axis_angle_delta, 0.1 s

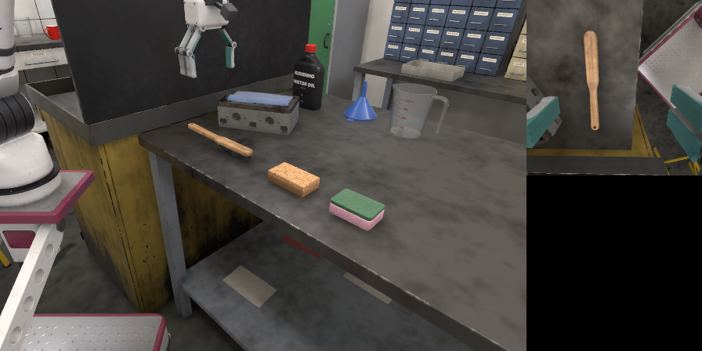R 392 -478 1101, 1 0 -100, -71 70 0, 110. Camera -402 -585 1281, 86 -2 -50, -2 -100 1

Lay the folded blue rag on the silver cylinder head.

done
